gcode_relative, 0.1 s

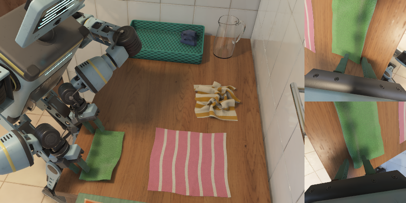R 436 -253 29, 39 16 -91, 87 25 41, 40. L 378 -65 33, 41 12 -90, -86 -26 -43, 40. Base. Camera 970 -714 1021, -33 64 -70, 89 46 0

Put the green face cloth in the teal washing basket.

T1 G91 G1 X-1.1 Y-0.7 Z4.1 A-0.2 B1.0 C0.0 S39.7
T2 G91 G1 X-1.8 Y-0.4 Z4.1 A-0.2 B1.0 C0.0 S40.1
